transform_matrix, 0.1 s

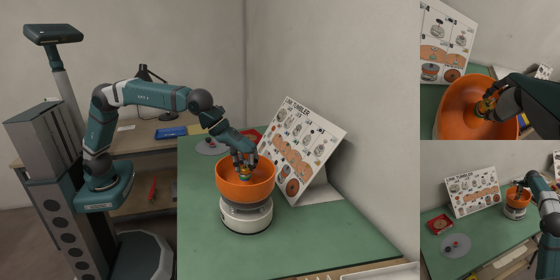R 635 -300 190, 8 9 -99, 78 -62 0, 7, tips 4 31 125, 26 63 125, 6 44 70. Camera 519 -873 575, 3 90 -44, 99 -7 -8
matrix: 0.616 0.784 0.075 0.635 0.778 -0.621 0.092 -0.300 0.119 0.002 -0.993 0.190; gripper: 0.007; thumb: 0.004 0.031 0.125; index: 0.026 0.063 0.125; middle: 0.006 0.044 0.070

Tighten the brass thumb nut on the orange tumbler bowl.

matrix: 0.616 0.784 0.075 0.634 0.778 -0.621 0.092 -0.300 0.119 0.001 -0.993 0.190; gripper: 0.000; thumb: 0.017 0.040 0.122; index: 0.018 0.054 0.122
